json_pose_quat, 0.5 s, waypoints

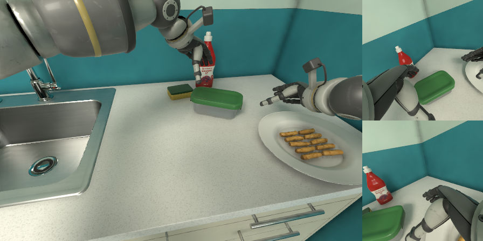R 667 -340 1016, 64 48 -59, 60 -80 0, 81, tips 12 -10 103, 18 89 104, 3 90 105, -10 90 103, -23 85 87. L 722 -157 1077, -15 -33 -93, -88 48 -3, 81, tips 12 26 94, 18 -104 95, 3 -105 96, -10 -105 93, -25 -101 74. Camera 299 -15 1252, 78 -14 -61, -18 -98 0
{"right": {"position": [0.667, -0.340, 1.016], "rotation": [0.142, -0.847, -0.282, -0.428], "gripper": 0.081, "thumb": [0.012, -0.010, 0.103], "index": [0.018, 0.089, 0.104], "middle": [0.003, 0.090, 0.105], "ring": [-0.010, 0.090, 0.103], "little": [-0.023, 0.085, 0.087]}, "left": {"position": [0.722, -0.157, 1.077], "rotation": [0.151, 0.499, -0.847, 0.107], "gripper": 0.081, "thumb": [0.012, 0.026, 0.094], "index": [0.018, -0.104, 0.095], "middle": [0.003, -0.105, 0.096], "ring": [-0.010, -0.105, 0.093], "little": [-0.025, -0.101, 0.074]}}

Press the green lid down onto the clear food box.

{"right": {"position": [0.668, -0.340, 1.016], "thumb": [0.012, -0.010, 0.104], "middle": [0.003, 0.089, 0.105], "little": [-0.024, 0.088, 0.086]}, "left": {"position": [0.722, -0.158, 1.078], "rotation": [0.158, 0.494, -0.848, 0.109], "thumb": [0.013, 0.026, 0.094], "index": [0.018, -0.105, 0.095], "ring": [-0.011, -0.104, 0.093], "little": [-0.024, -0.102, 0.075]}}
